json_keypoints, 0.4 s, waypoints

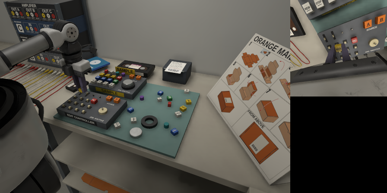R 634 348 75, 1 0 -100, 1 -100 0, 19. Base. Camera 227 -218 470, 69 45 -57, 52 -85 -4
{"arm": {"points": [633.7, 348.3, 194.7, 634.2, 367.3, 74.7, 634.6, 328.8, 74.8]}, "base": [0.0, 0.0, 0.000]}

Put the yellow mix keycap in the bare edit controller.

{"arm": {"points": [626.0, 355.7, 179.8, 624.9, 365.7, 59.8, 627.3, 345.8, 59.8]}, "base": [0.1, 0.0, 0.000]}
